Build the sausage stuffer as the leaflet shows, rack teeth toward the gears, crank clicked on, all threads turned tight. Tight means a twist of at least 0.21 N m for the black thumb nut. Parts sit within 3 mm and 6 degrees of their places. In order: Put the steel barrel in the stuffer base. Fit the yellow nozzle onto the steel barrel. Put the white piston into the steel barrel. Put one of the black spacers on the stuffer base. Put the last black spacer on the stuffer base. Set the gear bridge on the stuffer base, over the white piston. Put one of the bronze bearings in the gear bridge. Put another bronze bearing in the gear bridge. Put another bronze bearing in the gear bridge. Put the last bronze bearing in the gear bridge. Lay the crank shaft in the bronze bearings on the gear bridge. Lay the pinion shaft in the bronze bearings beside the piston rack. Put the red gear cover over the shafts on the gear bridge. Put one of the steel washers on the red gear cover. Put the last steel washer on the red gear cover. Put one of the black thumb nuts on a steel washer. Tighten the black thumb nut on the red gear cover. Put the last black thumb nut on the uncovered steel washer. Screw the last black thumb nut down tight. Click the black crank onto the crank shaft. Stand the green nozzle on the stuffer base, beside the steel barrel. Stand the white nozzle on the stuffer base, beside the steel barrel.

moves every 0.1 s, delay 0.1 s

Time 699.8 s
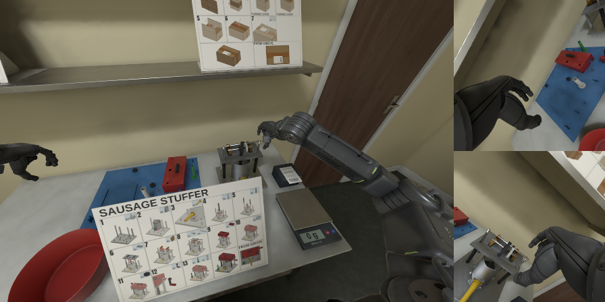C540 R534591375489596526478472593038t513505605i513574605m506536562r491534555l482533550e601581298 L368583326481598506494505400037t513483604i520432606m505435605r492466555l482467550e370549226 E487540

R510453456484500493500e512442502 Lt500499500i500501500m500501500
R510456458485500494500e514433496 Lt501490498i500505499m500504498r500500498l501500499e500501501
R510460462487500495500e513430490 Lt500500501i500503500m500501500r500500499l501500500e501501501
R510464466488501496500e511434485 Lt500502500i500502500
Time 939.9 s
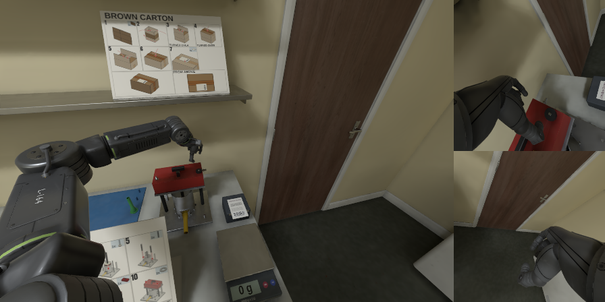C531 R612572291500600500550500587017t514519590i514560591m505537563r491534555l482533550e620540198 L465597397499600500471500404033t513493595i513430594m505463562r492467555l482468550e407553319 E530531

L500490499t500502500i500499499
Lt500499499i500501498
Lt500492498i501510495m500500498r500499499l500499499
Lt500502500i500501500m501500500l500499500
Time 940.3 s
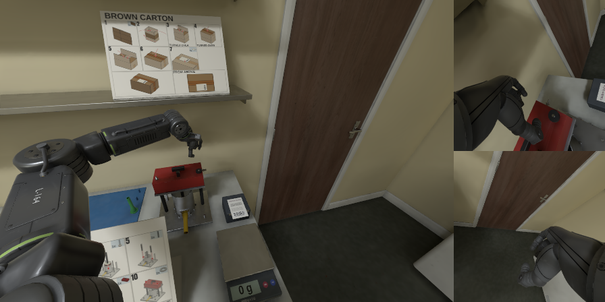C531 R612572291500600500550500587017t514519590i514560591m505537563r491534555l482533550e620540198 L465593397499600500471499404030t513490593i513433591m505463562r492467555l482468549e407552319 E530531

Lt500500499i500500501r500500501l500500501 B499501500
Lt500501498i499496501m500500501 B492506498
B482515494
Li500499500 B471525490
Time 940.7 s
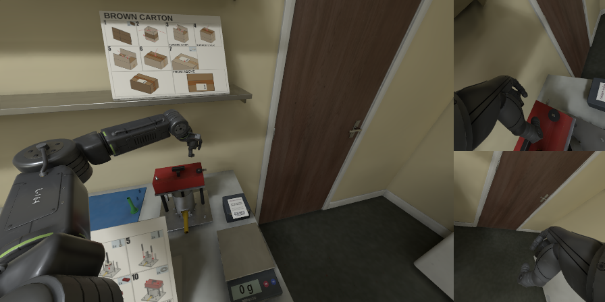C532 R611572291499600500550501587017t514519590i514560591m505537563r491534555l482533550e619540198 L464594397498600499471499404027t513489591i513434591m505463562r492466555l482467550e406552319 E530531

B463532487
B457536486
B454538485
B455538485
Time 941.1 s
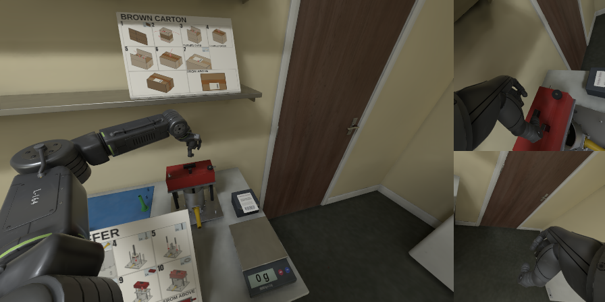C531 R611571291500600500550500587017t514519590i514560591m505537563r491534555l482533550e623540200 L464593397499600500471500404027t513488591i513433591m505463562r492466556l482467550e409552320 E530531

B460534487
B467528489
B476520492
B488511496
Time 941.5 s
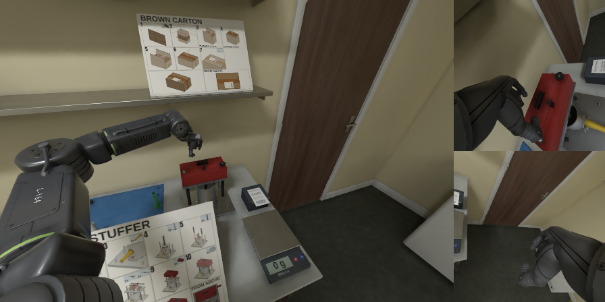C531 R612571292500600500550500587017t514519590i514560591m505537563r491534555l482533550e623540200 L466594398499600500471499404027t513488591i513433591m505463562r492466556l482467550e410552320 E530531

B493505498
B488509496
B477518492
B467526488
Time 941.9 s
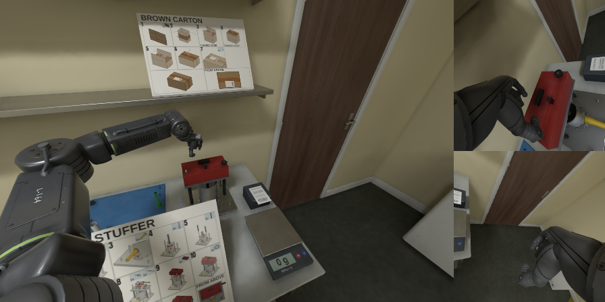C532 R611573291499600499550501587017t514519590i514560591m505537563r491534555l482533550e618540198 L464594397498600499471499404027t513488591i513433591m505463562r492466556l482467550e405552319 E530531

B459532485
B454537484
B453538483
B456535484
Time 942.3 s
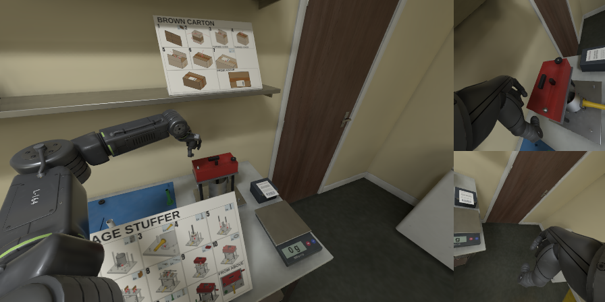C531 R611571291500600500550500587017t514519590i514560591m505537563r491534555l482533550e624540200 L465593397499600500471500404027t513488591i513433591m505463562r492466556l482467550e409553320 E530531

B462530486
B470523489
B481514493
B491507497
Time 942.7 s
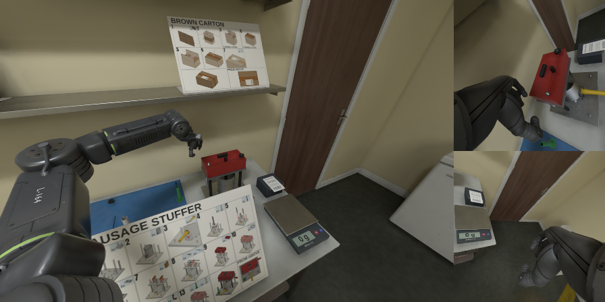C531 R612571291500600500550500587017t514519590i514560591m505537563r491534555l482533550e622540199 L466594397499600500471499404027t513488591i513433591m505463562r492466556l482467550e410552320 E530531

B492507497
B484514494
B473523490
B464531486
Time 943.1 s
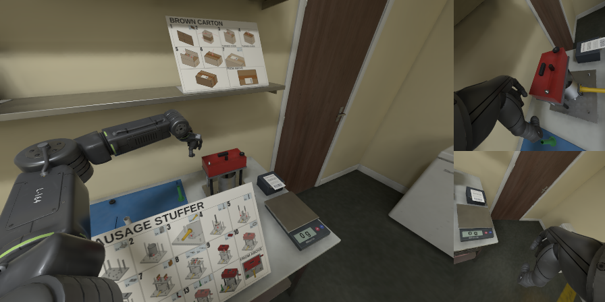C532 R611573291499600499550501587017t514519590i514560591m505537563r491534555l482533550e618540198 L464594397498600499471499404027t513488591i513433591m505463562r492466556l482467550e405552318 E530531

B457536484
B454539483
B455539484
B460535485
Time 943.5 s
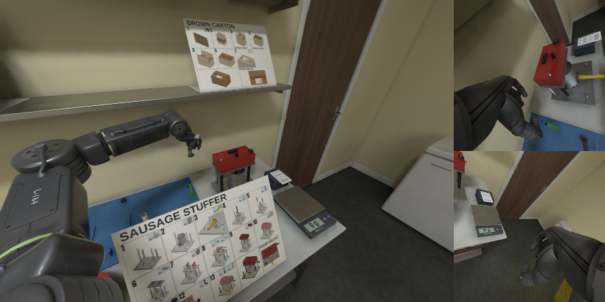C531 R612571291500600500550500587017t514519590i514560591m505537563r491534555l482533550e624540200 L465593397499600500471500404027t513488591i513433591m505463562r492466556l482467550e410552320 E530531

B467529487
B476521490
B486511495
hold
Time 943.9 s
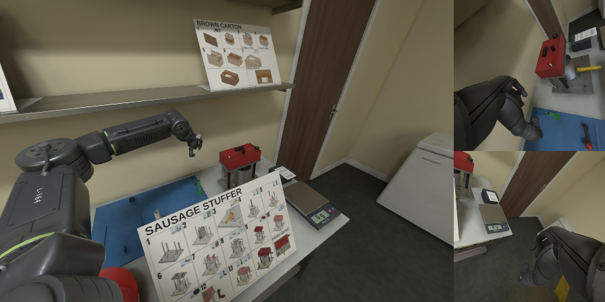C531 R612571291500600500550500587017t514519590i514560591m505537563r491534555l482533550e622540199 L466594397499600500471499404027t513488591i513433591m505463562r492466556l482467550e410552320 E530531

hold
hold
hold
hold
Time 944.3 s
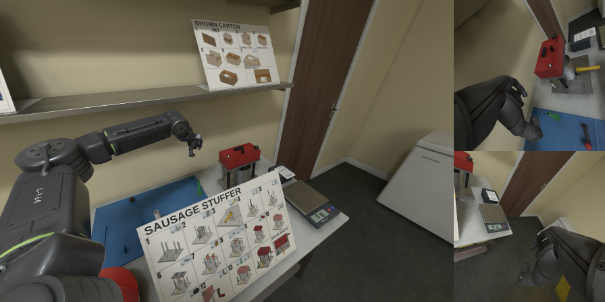C532 R611572291500600500550500587017t514519590i514560591m505537563r491534555l482533550e619540198 L465594397499600499471499404027t513488591i513433591m505463562r492466556l482467550e406552319 E530531

hold
hold
hold
hold
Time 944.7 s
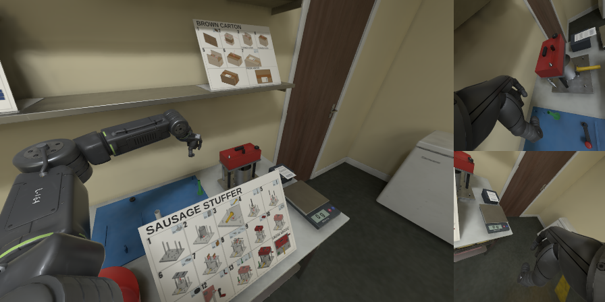C531 R612571291500600500550500587017t514519590i514560591m505537563r491534555l482533550e620540198 L465593397499600500471499404027t513488591i513433591m505463562r492466556l482467550e407552319 E530531

R501501499 L500500499
R499503498e500504501 L499503498e501504501
R499508498e500510501 L499508498e501510501
R499515498e500516501 L499515498e501516501
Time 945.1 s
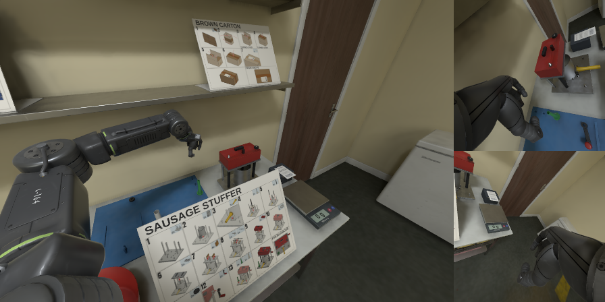C531 R612572291500600500550500587017t514519590i514560591m505537563r491534555l482533550e620540198 L465594397499600500471499404027t513488591i513433591m505463562r492466556l482467550e407552319 E530531

R500522499e500522501 L500521499e501522501
R500528499e500526501 L500527499e501526501
R500533499e500530501 L500532499e501529501
R500534499e501531501 L500534499e501531501
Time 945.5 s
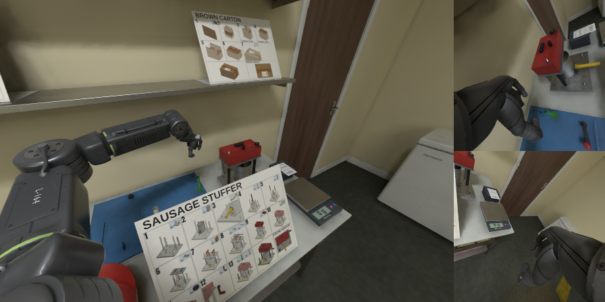C531 R612572291500600500550500587017t514519590i514560591m505537563r491534555l482533550e620539198 L465594397499600500471499404027t513488591i513433591m505463562r492466556l482467550e407551319 E530531

R499530498e500529501 L500530499e501529501
R499529498e500528501 L500529499e501528501
R500526498e500527501 L500526499e501527501
R500525499e500526501 L500525499e501526501
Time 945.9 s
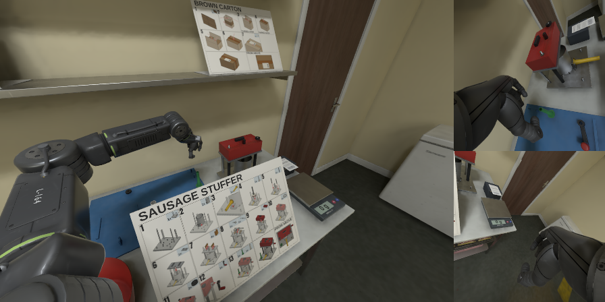C531 R611573291500600500550500587017t514519590i514560591m505537563r491534555l482533550e620540198 L465595397499600500471499404027t513488591i513433591m505463562r492466556l482467550e407552319 E530531

R500526499e500526501 L500526499e501526501
R500526499e500526501 L499526498e501527501
R500526499e500527501 L499525498e501527501
R500526499e500528501 L499526499e501528501
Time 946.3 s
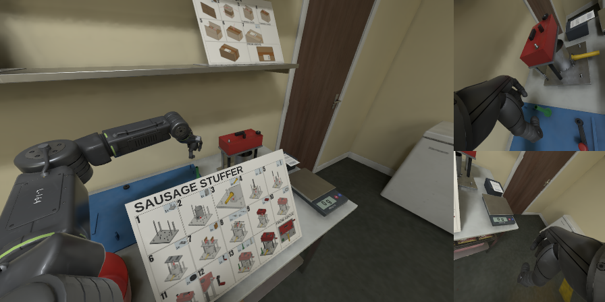C531 R612574291500600500550500587017t514519590i514560591m505537563r491534555l482533550e620540198 L465595397499600500471499404027t513488591i513433591m505463562r492466556l482467550e407552319 E530531

R499528499e500529501 L500527499e501528501
R499529499e500529501 L500529499e501529501
R499529499e500529501 L500529499e501529501
R500528499e500529501 L500528499e501529501
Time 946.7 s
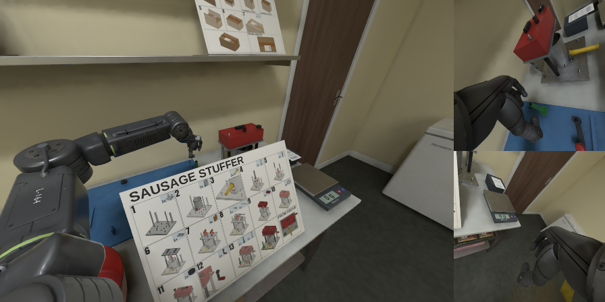C531 R611573291500600500550500587017t514519590i514560591m505537563r491534555l482533550e620540198 L465595397499600500471499404027t513488591i513433591m505463562r492466556l482467550e407551319 E530531

R500529498e500529501 L500529499e501529501
R500528498e500528501 L500527499e501528501
R500527499e500527501 L500526498e501527501
R500527499e500528501 L500526499e501528501
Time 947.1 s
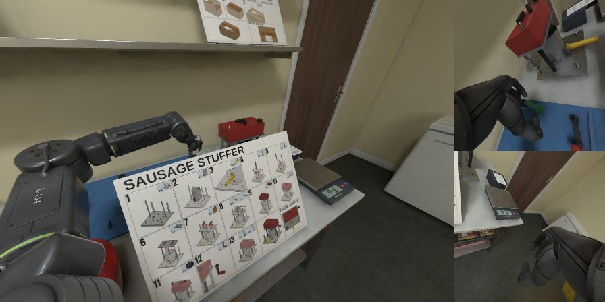C531 R612573291500600500550500587017t514519590i514560591m505537563r491534555l482533550e620540198 L465595397499600500471499404027t513488591i513433591m505463562r492466556l482467550e407552319 E530531

R500528499e500529501 L500528499e501529501
R500528499e500529501 L500529499e501529501
R500526499e500528501 L500526499e501528501
R500522499e500526501 L500522499e501527501
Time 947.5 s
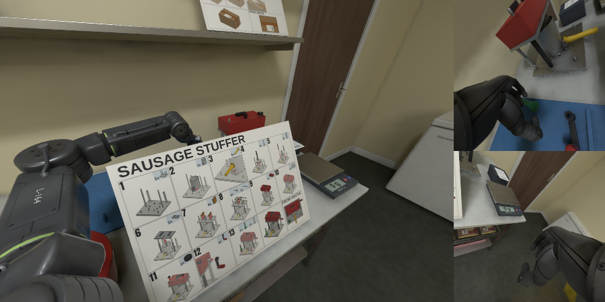C531 R612573291500600500550500587017t514519590i514560591m505537563r491534555l482533550e620540198 L465595397499600500471499404027t513488591i513433591m505463562r492466556l482467550e407551319 E530531

R499517499e500521501 L499516499e501522501
hold
L500504499
hold
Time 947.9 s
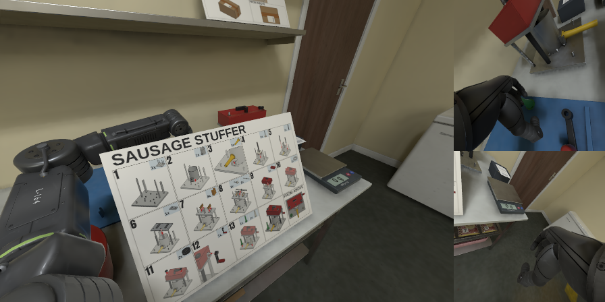C532 R611572291500600500550500587017t514519590i514560591m505537563r491534555l482533550e620540198 L465593397499600500471499404027t513488591i513433591m505463562r492466556l482467550e407552319 E530531

R500501498
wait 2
R500500499
L496499499500499500500
L485495501500495499500
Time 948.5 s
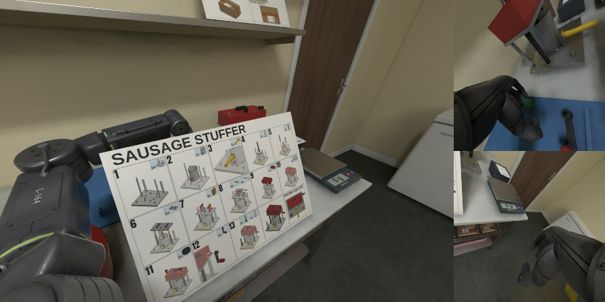C531 R611572291500600500550500587017t514519590i514560591m505537563r491534555l482533550e620540198 L465594397499600500471499404027t513488591i513433591m505463562r492466556l482467550e407553320 E530531

L470491505499490498500
L453487509499485497500
L440485513499481498500
L433485517500479499500
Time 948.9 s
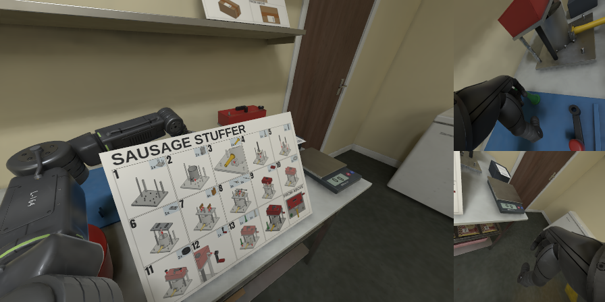C531 R611572291500600500550500587017t514519590i514560591m505537563r491534555l482533550e620540198 L457592399501600499479499402027t513488591i513433591m505463562r492466556l482467550e404553318 E530531

L430487519501479501500
L430487520502480501500
L430487520503481501500
L428489516503480500500
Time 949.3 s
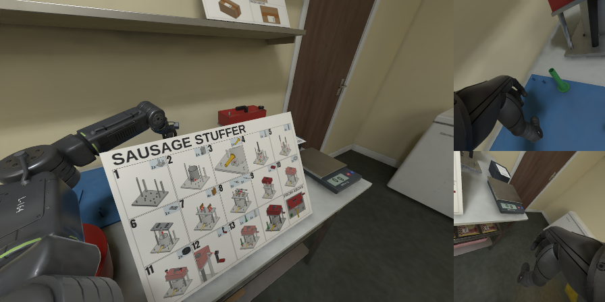C531 R612572291500600500550500587017t514519590i514560591m505537563r491534555l482533550e620540198 L436587405502600499502499400027t513488591i513433591m505463562r492466556l482467550e401554315 E530531

L427493511502478499500
L427500505499477500500
L427508500496476500500
L429516495494476502500
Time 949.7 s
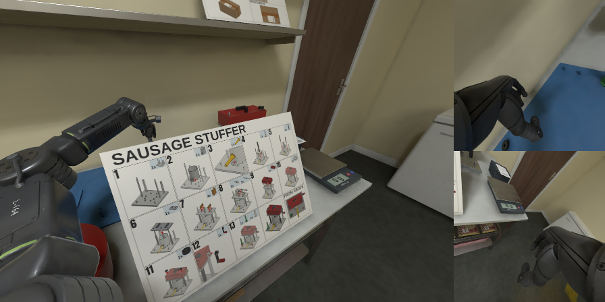C531 R612572291500600500550500587017t514519590i514560591m505537563r491534555l482533550e620540198 L413585410503600501525501403027t513488591i513433591m505463562r492466556l482467550e400554314 E530531

L431523492494476503500e504500504
L433529489495477504500e502502503
L435533489497479504500e503504504
L437537489500480503500
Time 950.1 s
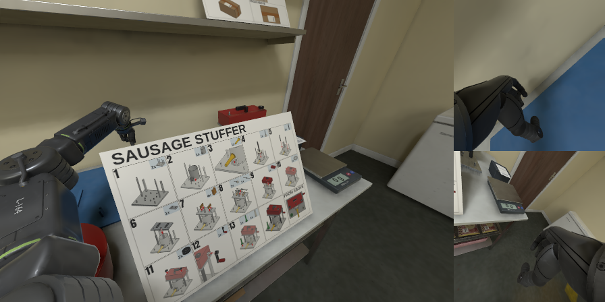C532 R612572291500600500550500587017t514519590i514560591m505537563r491534555l482533550e620540198 L390591408502600495549495413027t513488591i513433591m505463562r492466556l482467550e401555314 E530531

L440538489503482503500
L447535491505485502500
L457529492505488502500
L473518495
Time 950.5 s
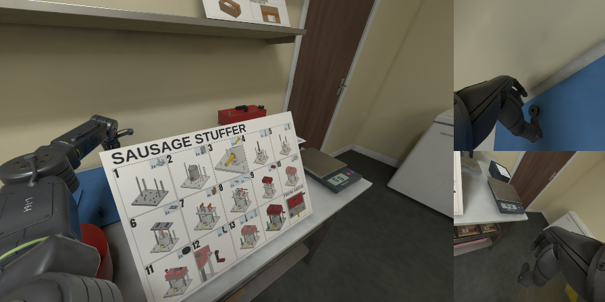C532 R612571291500600500550500587017t514519590i514560591m505537563r491534555l482533550e620540198 L370603405501600496566497425027t513488591i513433591m505463562r492466556l482467550e401557315 E530531

L486508497503496501500
hold
hold
hold
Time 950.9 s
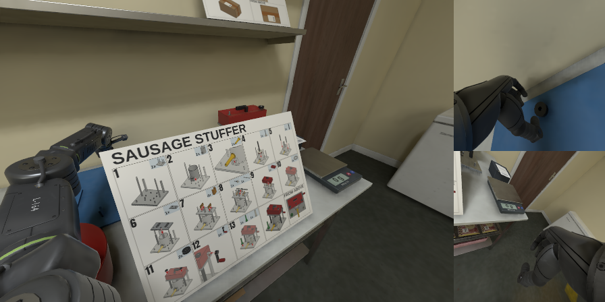C532 R612572291500600500550500587017t514519590i514560591m505537563r491534555l482533550e620540198 L363608404500600500571500429027t513488591i513433591m505463562r492466556l482467550e402559315 E530531

hold
hold
L501499499
L502499499
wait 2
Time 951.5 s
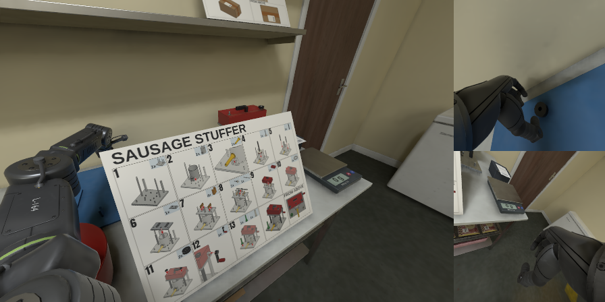C531 R612572291500600500550500587017t514519590i514560591m505537563r491534555l482533550e620540198 L364608404500600500571500429027t513488591i513433591m505463562r492466556l482467550e402559315 E530531

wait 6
L501509499
L501519499
L501524499
L501522499
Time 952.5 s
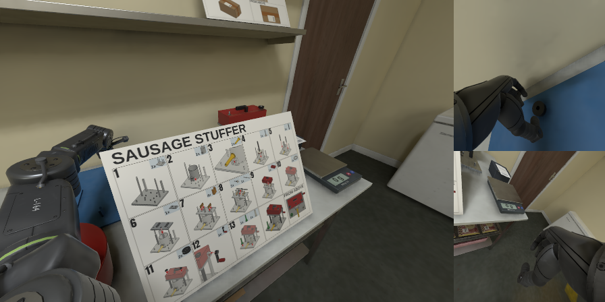C531 R612572291500600500550500587017t514519590i514560591m505537563r491534555l482533550e620540198 L364611404500600500571500429027t513488591i513433591m505463562r492466556l482467550e402560315 E530531

L500514499
hold
hold
hold
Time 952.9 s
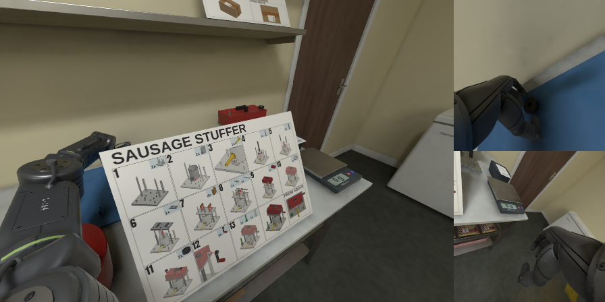C532 R612572291500600500550500587017t514519590i514560591m505537563r491534555l482533550e620540198 L364617405500600500571500429027t513488591i513433591m505463562r492466556l482467550e403562316 E530531

L501499498
hold
hold
hold
L500500499499500500500
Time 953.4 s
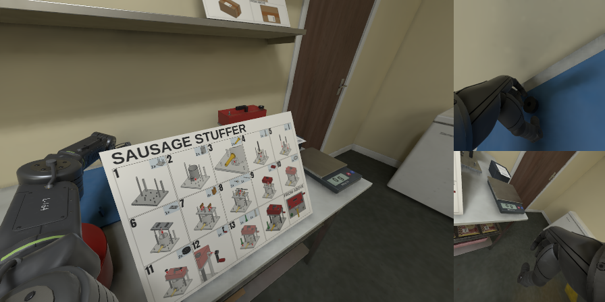C531 R612572291500600500550500587017t514519590i514560591m505537563r491534555l482533550e620540198 L364617404500600500571500429027t513488591i513433591m505463562r492466556l482467550e403562316 E530531

L500502499
L500504499
L501506499500500501500
L500505499
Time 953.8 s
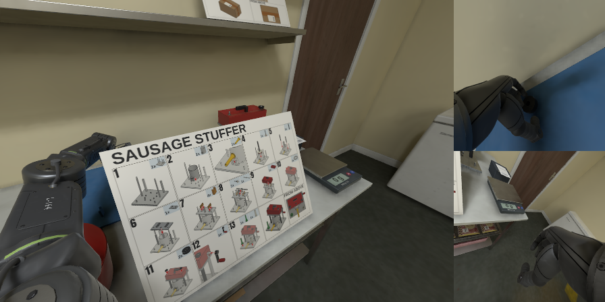C532 R612572291500600500550500587017t514519590i514560591m505537563r491534555l482533550e620540198 L364618404500600499571499429027t513488591i513433591m505463562r492466556l482467550e404562317 E530531

hold
L500498499500500500500
hold
hold
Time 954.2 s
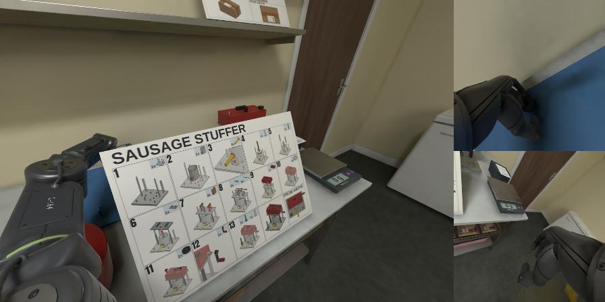C531 R612572291500600500550500587017t514519590i514560591m505537563r491534555l482533550e620540198 L364618405499600499571500430027t513488591i513433591m505463562r492466556l482467550e404563317 E530531

hold
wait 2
Lt501495500i501505500
hold
Li501505500
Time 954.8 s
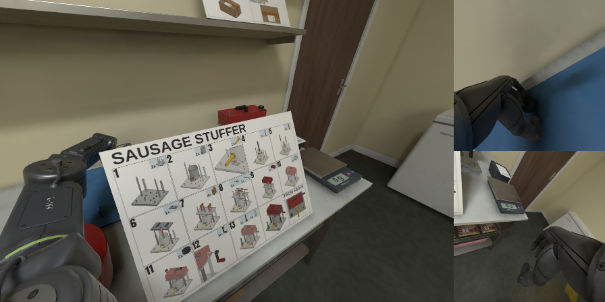C531 R612572291500600500550500587017t514519590i514560591m505537563r491534555l482533550e620540198 L364618405500600499571500429026t513487591i513434591m505463562r492466556l482467550e404562317 E530531

Lt500498500i500505500
Li500505500
Lt500499500i500505500
Lt501497500i501505500
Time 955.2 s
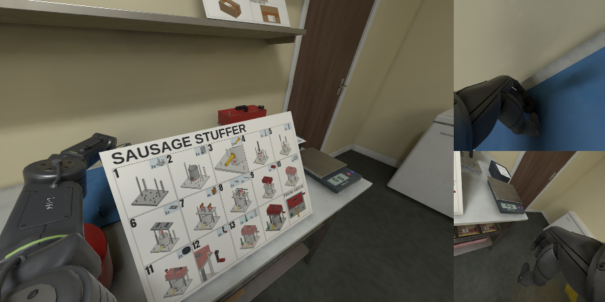C531 R612572291500600500550500587017t514519590i514560591m505537563r491534555l482533550e620540198 L364618405500600499571500429018t514483591i514441591m505463562r492466556l482467550e404562317 E530531

Lt501496500i501505500
Lt500499499i500501499
L501500499t499496498i500504498m500500499r499500498l500500499
Lt500493497i501506496m500500497l501500498
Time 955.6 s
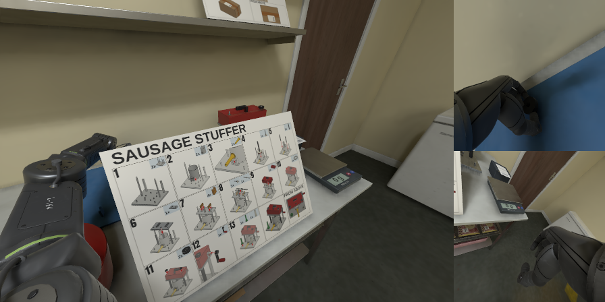C531 R612572291500600500550500587017t514519590i514560591m505537563r491534555l482533550e620540198 L364618405500600499571500429016t514482591i515444592m505463562r492466556l482467550e404562317 E530531

L500501498t500493498i501507497r500500497
Lt500493498i501509497m500500497l501500498
L500500498m500500497r500500498l501500498
L500501499r500500498l500500498
